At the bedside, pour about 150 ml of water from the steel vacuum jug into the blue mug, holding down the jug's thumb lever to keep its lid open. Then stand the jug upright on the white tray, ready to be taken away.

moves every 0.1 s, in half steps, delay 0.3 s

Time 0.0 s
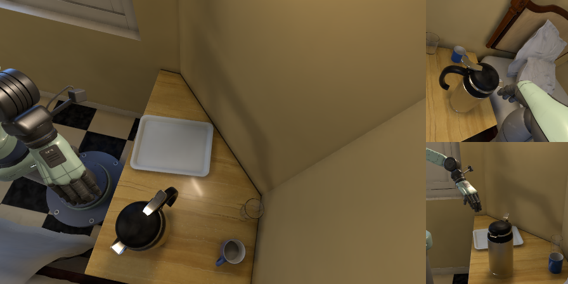C567 R432650288500600500554500416096t515488623i521606624m504606625r487607622l472604602e337566355

hold
Rt507504501i500503499m500501500
Rt537527501i501509496m500509499r500504499
Rt558557487i503525486m500522495r499513495l497504497
Rt552583467i505531479m500539482r497528485l494509493
Rt512589453i505531475m500536479r495531480l490516486
Rt487564463i503517483l491516485
Ri501504495m501508493r498510491l494508492
Rt490510494i500497502m501500500l497503496
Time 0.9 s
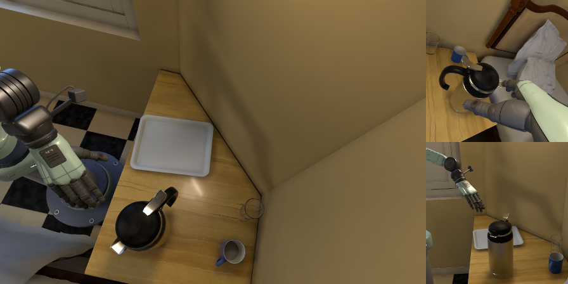C567 R432650288500600500554500416057t580568596i526637605m504643611r485632609l467611598e337566356

Rt497502499i499480512m501488509r500496503l499500500
Rt501498501i498459511m500463516r502477513l501492504
Rt501497503i497448501m500445509r503455512l504473508
Rt504496503i498461492m500451500r503449502l506458502
Rt504497501m500468492r502463495l505464496
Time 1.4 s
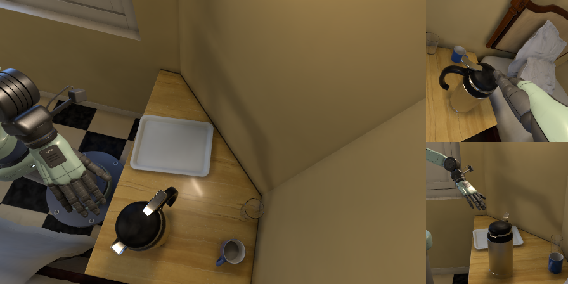C567 R432650288500600500554500416013t561600576i525620613m505637614r483635606l462616593e337566356

Ri500494496r501482495
Rt501499501m500495497r501491497
Rt500499501l501496497
R507500501505500494500r500497498
R522502502511502486500l500498498
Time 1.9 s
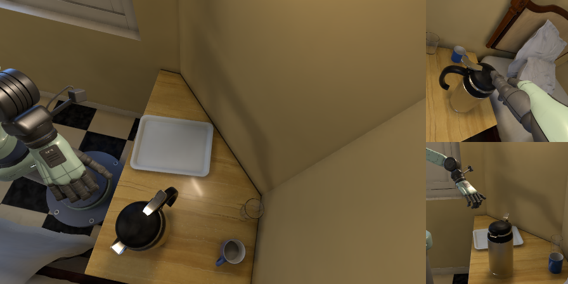C567 R432650288500600500554500416000t565597578i523581605m505585612r486582608l467572594e337566356

R536504503519504476500
R546506503523506470500
R552504505527506465500
R555502508528508461500
R557498509528508461500
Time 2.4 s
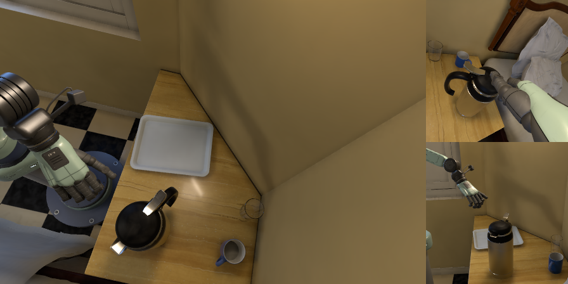C567 R437651289511599509552502415000t564596580i523581605m505584611r487578606l469569591e337564351

R558496510528508461500
R561492510527508463500
R563488514527510463500
R563484514525512461500
R562484515525512461500
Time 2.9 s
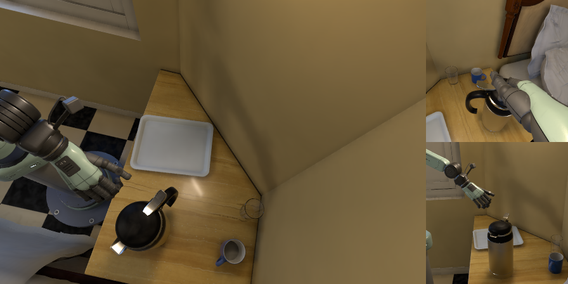C567 R451650291539588527549506413000t564596580i523581605m505584611r487578606l469569591e338562339

R562482515527514463500
R563482517527514463500
R562480518526516464500
R556482519526516467500
R552482518525516469500
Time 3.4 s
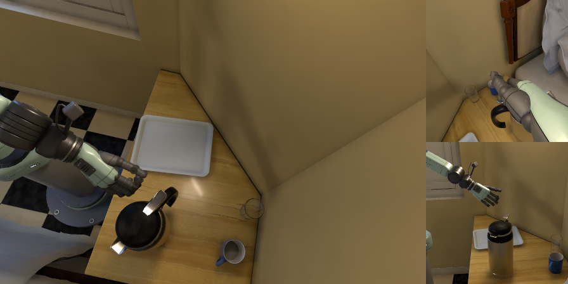C567 R465645295563567538543510410000t564596580i523581605m505584611r487578606l469569591e341561327

R552482518523518470500e535504469
R553484516526522470500e539504470
R555486520526524470500e547506473
R552488518528526471500
R548492517527528473500
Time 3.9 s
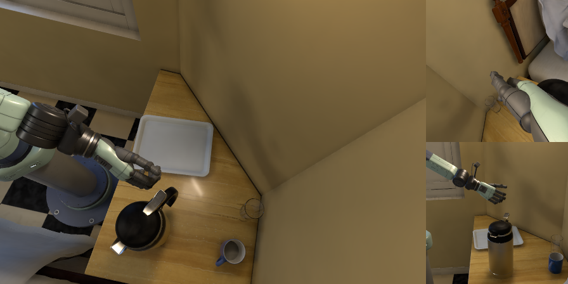C567 R478640299582543539534518408000t564596580i523581605m505584611r487578606l469569591e348562319

R543496516527530475500
R539504518527532478500
R535510517528532481500
R530516516528534484500
R526522513525536487500
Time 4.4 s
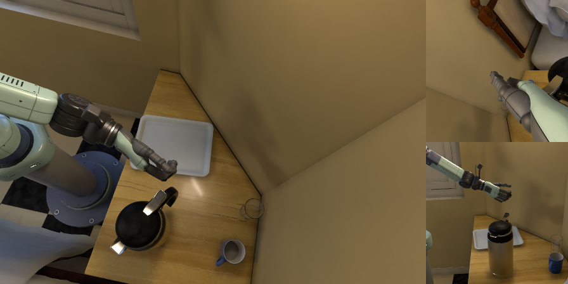C567 R487638302594521528521530407000t564596580i523581605m505584611r487578606l469569591e356563313

R520530510524540489500
R514536508523542493500
R507542508521542496500
R501548506520542498500
R495552503517544501500
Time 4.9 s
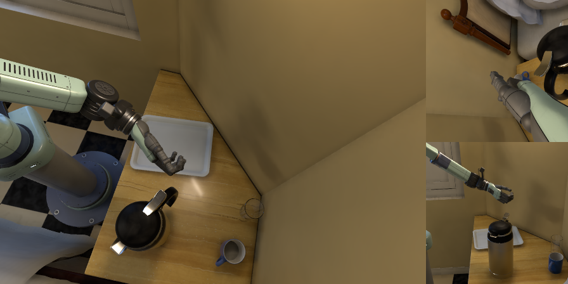C567 R494642304600506504501547412000t564596580i523581605m505584611r487578606l469569591e370567309

R490554500518544504500
R486556499515544507500
R482560496512544507500
R478560493511546509500
R475560490508546509500
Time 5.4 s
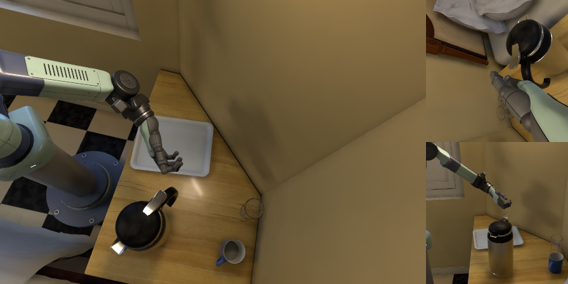C567 R492653303595509470471559425000t564596580i523581605m505584611r487578606l469569591e387575308

R471560488507546511500
R470560487506546512500
R467560484505544514500
R465556483503544512500
R466552481502542514500
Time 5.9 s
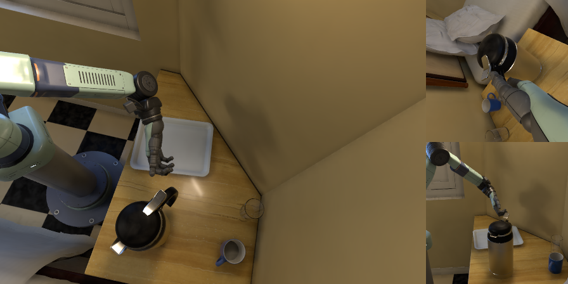C567 R487665300581517444447560441000t564596580i523581605m505584611r487578606l469569591e398581309

R469546481500538513500
R472542483499534512500
R474536485500530510500
R479530488498524509500
R483522489499518507500
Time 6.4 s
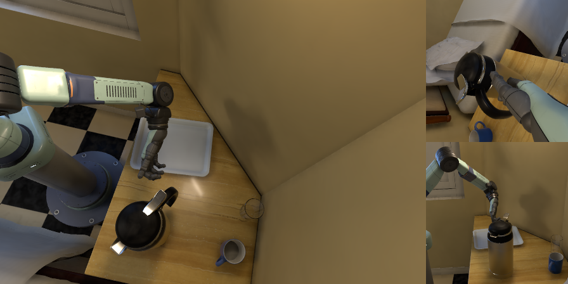C567 R478678295556525421424554464000t564596580i523581605m505584611r487578606l469569591e410592310

R489514494499512504500
hold
hold
hold
Rt503498500r500496502l499498501
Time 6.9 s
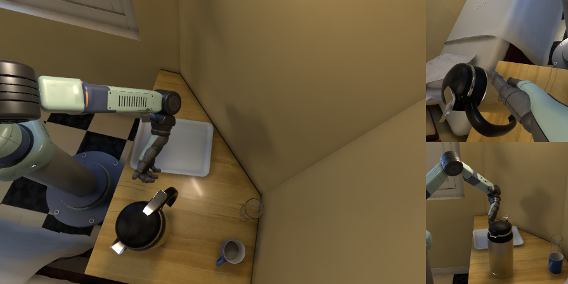C567 R474683293544527414418550474000t564596580i523581605m505584611r487578606l469569591e414597309

Rt506497496r501495503l498496502
Rt504497495r502497503l499492497
Rt516491496r501509502l500492497
Rt527480497r500511502l500492497
Rt526480497r499511502l501493496
Rt523476495r499511501l501494496
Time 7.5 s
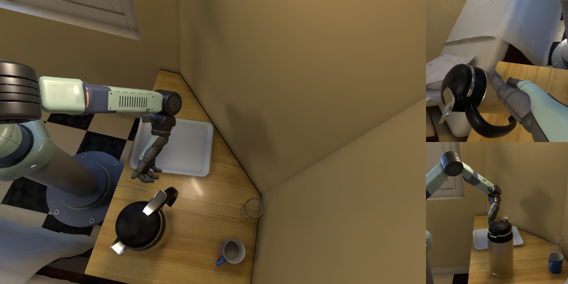C567 R474683293544527414418550474000t568594577i523581605m505584611r487574609l467565592e414597309

Rt516480494r499511500l502494496
Rt514480494r499510500l502495495
Rt512479493r499507501l502495495
Rt510479493r500505501l502495495
Rt508480492r500504501l502496495
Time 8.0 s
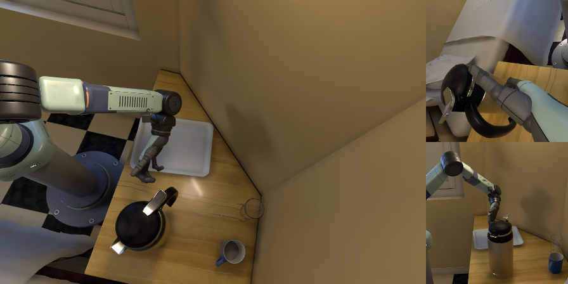C567 R474683293544527414418550474005t604563570i523581605m505584611r487593611l469553585e414597309

Rt507479491r500504501l502496495
R502502497t506477490r500504501l502497495
R511506483t505475489r500504501l501497494
R520510468t502481491r500504501l501497494
R530512455t501489495r500504501l501497494
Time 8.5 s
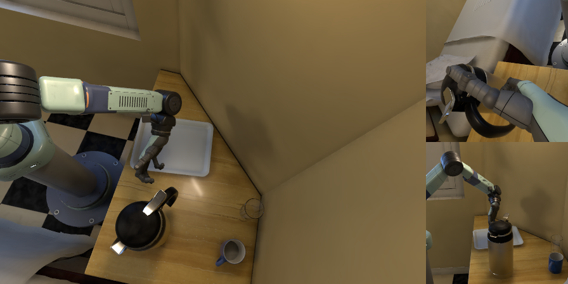C567 R474683293544527414418550474032t617536560i523581605m505584611r486601612l472546577e414597309

R534512450r500504501l501498494
R540510452r500504500l501498494
R542506457r499504500l501499494
R545502459r499504500l501499495
R545500462r500504500l501499495
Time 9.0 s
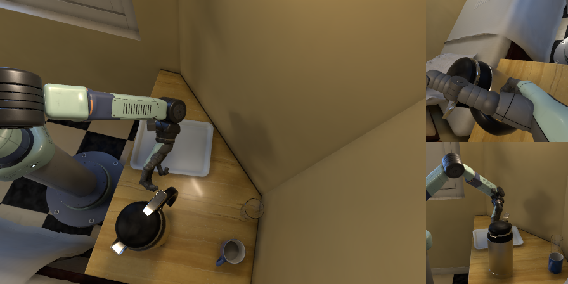C567 R480685286543527414418550474057t621510549i523581605m505584611r486608614l474542567e416600306

R542500467r500504500l500499496
R534498476r500504500l500498496
R521498486r500504500l501498497
Rr500504499l501498497
Rr500504499l501498497
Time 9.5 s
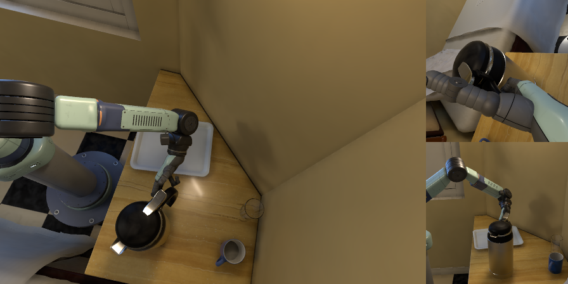C567 R489685277543527414417550474058t621510549i523581605m505584611r486615614l475540560e419605305

Rr500504499
R500500500r500504499
Ri500495503m499495503r499503499l500500499
Ri501495503m498495503r499503499
Ri501494501m499495503r499503499
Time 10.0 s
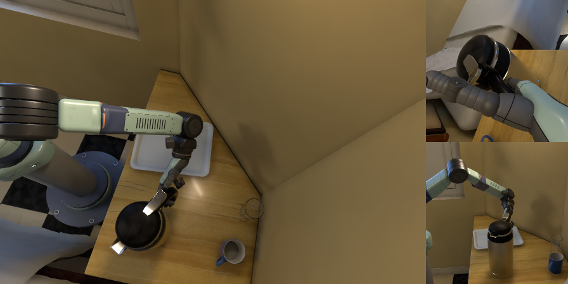C567 R491685276544527414418550474058t621510549i523581605m505584611r485621613l476537555e419606305

Ri501491497m501490496r500503499
Ri500491497m501490496r500503499
Ri499491496m501490496r500503499
Ri499492496m500491495r500503499
Ri499492495m500491495r500503499
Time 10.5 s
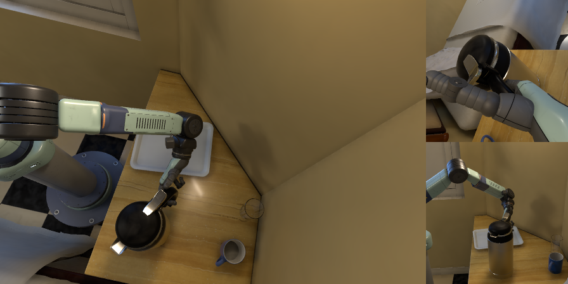C567 R491685276544527414418550474046t621510549i524570605m504573611r485626611l476537554e419606305

Ri499492495m500491495r500503499
Ri499493495m501492494r500503499
Ri499493495m501492494r500503498
Ri499493494m500493494
Rm500493493
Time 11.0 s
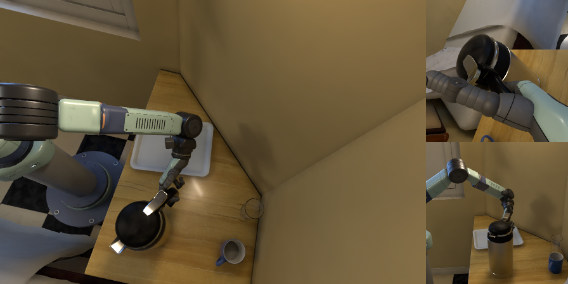C567 R491685276544527414418550474035t621510549i523560599m505559604r484632609l476537554e419606305

Ri500494494m500494493
Ri500494494m500494493
Rm500495493
Rm499495493
Rm499496492r500501500
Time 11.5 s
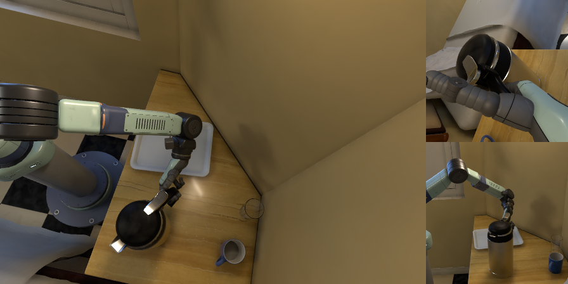C567 R491686276544527414418551474028t621510549i523557596m505550594r484633608l476537554e419606305

Rm500496492r501501500
Rm501496492r502500501
Rm502497492r504501500
Rm502497492r505502499
Rm502497492r507502497
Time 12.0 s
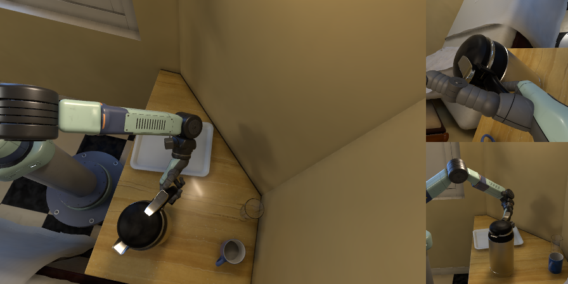C567 R491686276544527414419552475024t621510549i524554594m505543585r483633609l476537554e419606305

Rr509504495
Rm501498493
Rr509505494
Rt500503503r509506494
Rt497513508r509506496
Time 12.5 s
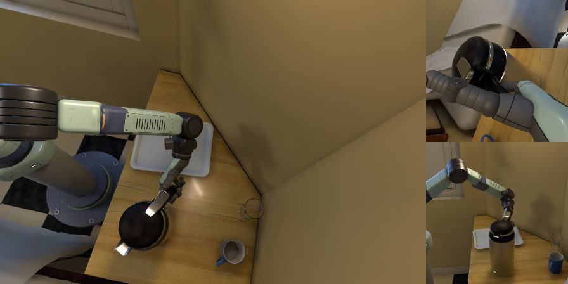C567 R491685276544527414419553475023t621510549i523554593m507542581r483633608l476537554e419606304

Rt495522513r509500500
Rt493527515r509498503l500501500
Rt490529514r509499502
Rt489530511r509497503
Rt488530511r509500501l500499501
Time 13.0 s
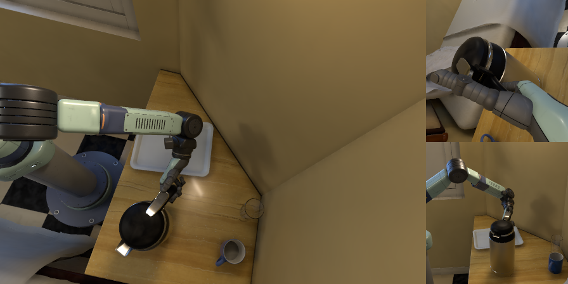C567 R491685276543527414419553475007t618526559i523553592m507542580r483632608l476537554e419605304

Rt487529512r509501498
Rt486528512r509504496l500498501
Rt486528513
Rt485527513r509505495
R500502497t484527512r509506494l499501499
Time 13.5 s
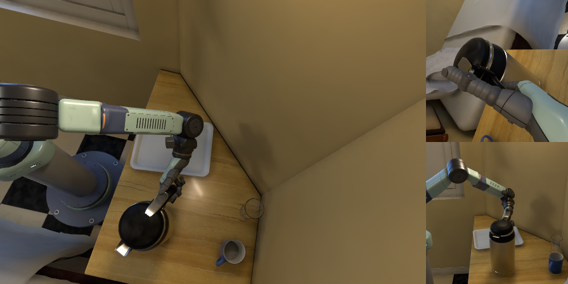C567 R491685276543527414418551475000t617534560i524554593m507542580r481631610l477536555e419606305

hold
hold
R500506497498498503500
R498512499
R498516499493498505500
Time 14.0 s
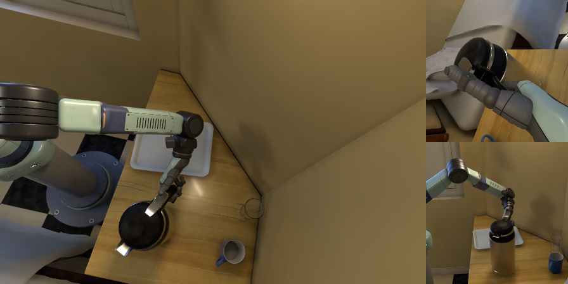C567 R491685276543527414418551475000t617537561i524554593m507542580r481632608l476537554e419606305

R500518497
R500520497493498505500
R500516497496498505500
R500514497496498505500t485526510r505499502l501501501
Rr508496504l501501502
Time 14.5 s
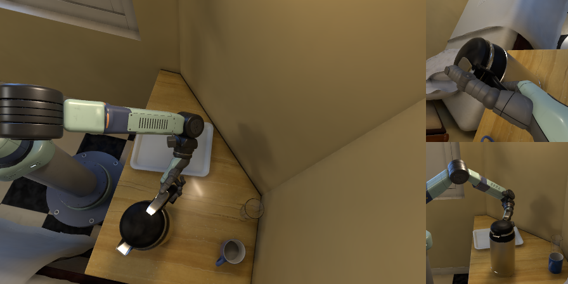C567 R491686277542525413417549474000t617537560i524554593m507542580r481632608l476537553e421608306

Rr510496504l501502503
Rl500501503
Rt485524512r509498503l499501503
R500504497t485524513r509500501
R500498497
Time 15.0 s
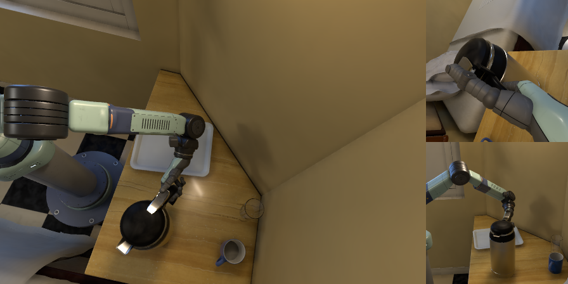C567 R491687277541525412416547474000t617538559i524554593m507542580r481632610l477538555e422609307

R500488497498496503500
R501474498495496503500
R501462498492496507500
R502448501490496510500t486524509r505505495l499499498
R499442502487498513500t486523510r509505495l498499497
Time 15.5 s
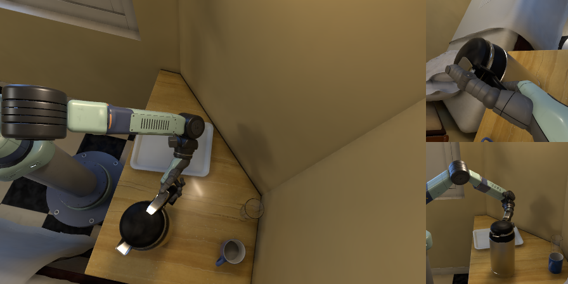C567 R491687276542525413416548473000t617538560i524555593m506543581r481632610l477538556e421609306

R496440502485500519500t484521513r509505495
R496448502485500519500t483520515r509505495
R497462500t482520515r509506495l499500502
Rr509508493l500501504
hold
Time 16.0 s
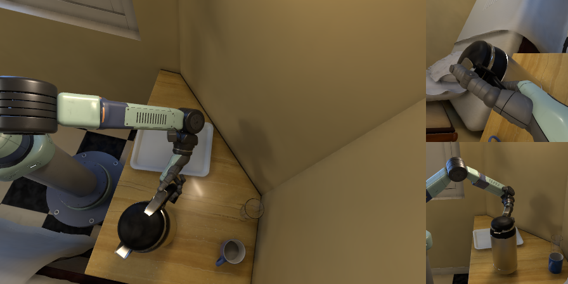C567 R491676277543522412416545470000t614543563i524556594m507543581r476630610l475536552e418603308

R499494502491500511500t485522508r509502500l501501502
Rt485523507r510497504l501502504
R499498502l501502504
R496512505489500511500r510497504l501502504
R494530508489500511500t483522510
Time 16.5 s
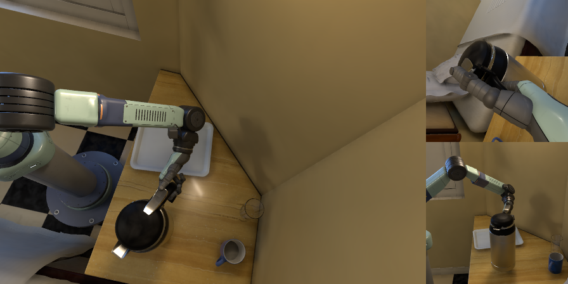C567 R491675277543522412416544470000t614543564i524557594m507543581r476632608l476536552e418603308

R495542509489500511500r509498503l499502503e525538504
R496544505r509502500l497501503e524538501
R498534503e522534502
R497526500490500513500e518526506
R499516502493500509500t484523508r509505495l499500502e511518506
